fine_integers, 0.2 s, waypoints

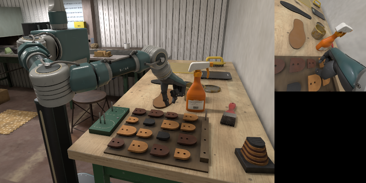R 565 20 989, 0 0 -100, 43 90 0, 10, tips 15 29 124, 16 65 125, 7 44 75, -10 40 66, -21 39 59. Camera 781 -703 1314, -42 84 -35, 90 44 -3
56487,2018,98926,6985,30629,-55,1026,1511,2899,12418,1552,6468,12503,662,4382,7456,-960,3995,6562,-2107,3907,5934

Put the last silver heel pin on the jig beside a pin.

62275,3139,98939,9022,29984,-83,1010,1526,2893,12416,1544,6494,12504,659,4376,7459,-963,3996,6566,-2141,3908,5904
